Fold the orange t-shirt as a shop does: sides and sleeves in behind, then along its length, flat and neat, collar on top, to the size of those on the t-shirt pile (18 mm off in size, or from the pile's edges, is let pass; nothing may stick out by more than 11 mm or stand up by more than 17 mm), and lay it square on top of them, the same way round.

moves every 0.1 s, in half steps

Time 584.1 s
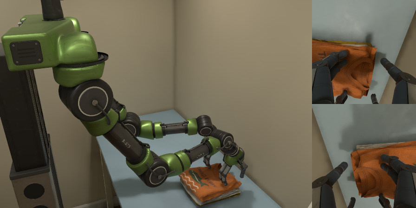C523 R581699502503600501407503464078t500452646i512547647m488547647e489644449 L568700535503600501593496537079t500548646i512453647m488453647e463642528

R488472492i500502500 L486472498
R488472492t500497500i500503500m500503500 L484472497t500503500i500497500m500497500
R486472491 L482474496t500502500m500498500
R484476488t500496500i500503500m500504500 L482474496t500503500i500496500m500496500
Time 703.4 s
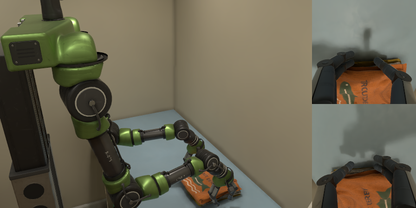C523 R564708479507600502404507472046t500468645i512531647m488531647e467655433 L544708539503600501597497523047t500533645i512469647m488469647e438654529

R498482499t500495500i500505500m500505500 L498482499t500505500i500495500m500495500
R498480499 L498478499m500496500
R496476498t500495500i500506500m500506500 L498476499t500505500i500494500m500494500
R496476500i500504500m500504500 L496476498i500496500m500496500
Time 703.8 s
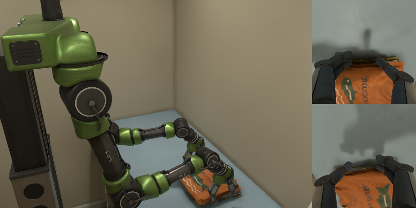C523 R564706479507600502404507472055t500463645i512535647m488535647e467655433 L544706539503600501597497523055t500537645i512465647m488465647e438654529

R497474501t500494500i500506500m500506500 L498474499t500506500i500494500m500494500
R497474501t500496500i500504500m500504500 L496474498t500504500i500496500m500496500
R498474499t500494500i500506500m500506500 L496474500t500506500i500494500m500494500
R498474499t500496500i500504500m500504500 L497474501t500503500i500496500m500496500
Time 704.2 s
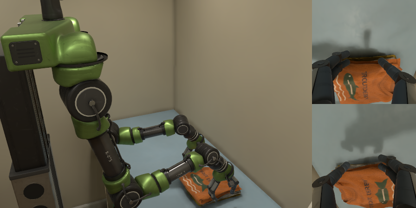C523 R564702479507600502404507472066t500458645i512541647m488541647e467655433 L543702539503600501597497523066t500542645i512459647m488459647e438654529

R498476499t500494500i500506500m500506500 L496476500t500506500i500494500m500494500
R497476501t500497500i500504500m500504500 L498478499t500504500i500496500m500496500
R497478503t500494500i500506500m500506500 L497478497t500506500i500494500m500494500
R497480503t500496500i500504500m500504500 L497480497t500503500i500496500m500496500
